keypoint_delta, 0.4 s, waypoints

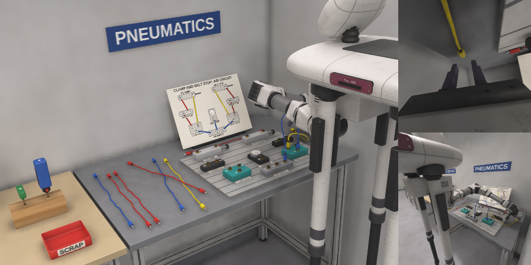R 430 845 2042, -21 71 67, -95 0 -30, 31. Base. Camera 892, -2 39 92, 100 6 0

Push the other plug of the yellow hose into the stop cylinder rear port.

R501533503500500500500501499 B500500500
